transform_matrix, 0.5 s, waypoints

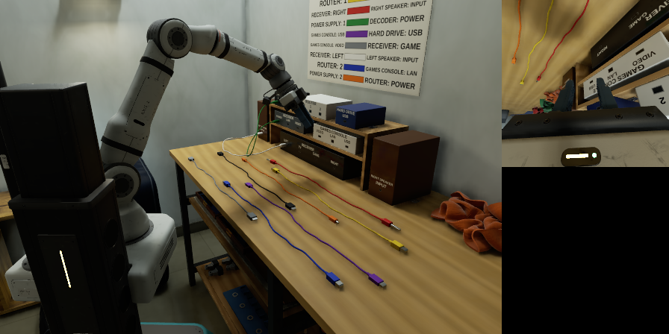R 388 -548 207, -19 -55 -81, 94 -33 1, 36. Base. Camera -763 -423 491, 93 6 -36, 5 -100 -3
matrix: 0.270 0.945 -0.186 0.388 0.768 -0.328 -0.551 -0.548 -0.581 0.006 -0.814 0.207; gripper: 0.036
base: 0.000 0.000 0.000

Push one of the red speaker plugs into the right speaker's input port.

matrix: 0.552 0.742 -0.382 0.210 0.605 -0.671 -0.430 -0.644 -0.575 0.006 -0.818 0.163
